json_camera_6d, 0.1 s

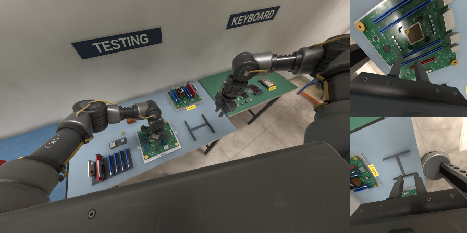R 252 -23 665, 0 55 84, 33 79 -51, 28. L -102 144 784, 0 54 84, 28 -81 52, 33. Base. Camera 813, 0 -55 -84
{"right": {"position": [0.252, -0.023, 0.665], "rotation": [0.944, -0.277, 0.182, 0.331, 0.791, -0.514], "gripper": 0.028}, "left": {"position": [-0.102, 0.144, 0.784], "rotation": [-0.959, -0.240, 0.152, 0.284, -0.805, 0.520], "gripper": 0.033}, "base": [0.000, 0.000, 0.000]}

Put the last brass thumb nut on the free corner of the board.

{"right": {"position": [0.252, -0.023, 0.665], "rotation": [0.944, -0.277, 0.181, 0.331, 0.791, -0.514], "gripper": 0.028}, "left": {"position": [-0.164, 0.128, 0.787], "rotation": [-1.000, 0.013, -0.013, -0.018, -0.840, 0.543], "gripper": 0.038}, "base": [0.000, 0.000, 0.000]}
